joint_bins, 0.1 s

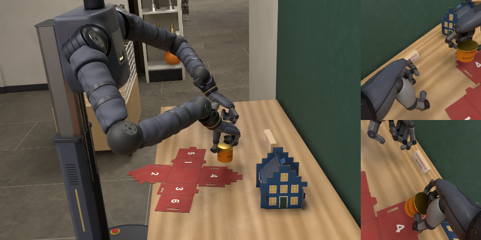R joints 35 45 -61 110 38 -55 24, 488 -127 885, 0 0 -100, 81 58 0, 32, tips 15 14 110, 16 76 107, 6 45 63, -10 42 56, -22 42 51. L joints 54 42 -86 111 28 -49 76, 478 55 898, -8 -30 -95, -97 24 0, 27, tips 16 -18 106, 16 -76 107, 6 -44 74, -10 -40 66, -21 -39 60. Torso joints 792. Base. Camera 497 -1395 1555, -12 91 -39, 99 10 -7

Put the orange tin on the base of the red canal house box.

131 120 125 125 126 125 127 44 129 128 128 128 128 128 128 128 128 127 129 128 128 128 128 128 128 128 128 128 128 128 72 128 128 128 128 128 128 128 128 128 128 128 128 128 128 128 128 128 128 128
